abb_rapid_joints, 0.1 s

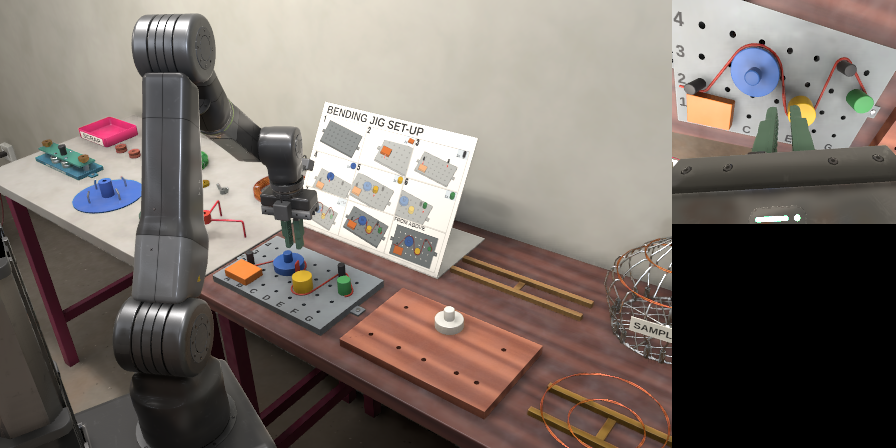R joints -50 36 93 0 50 9, 407 312 111, 0 0 -100, 66 -75 0, 13. Torso joints 447. Base. Camera -47 -874 881, 37 78 -50, 88 -46 -8
MoveAbsJ [-49.9,36.4,93.2,0.0,50.3,8.8], vmax, fine, tool0;
g_MoveTo 13.0;
Set_torso [446.9];
Set_base [0.0,0.0,0.0];

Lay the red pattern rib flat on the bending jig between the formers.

MoveAbsJ [-50.0,34.2,92.1,0.0,53.8,8.8], vmax, fine, tool0;
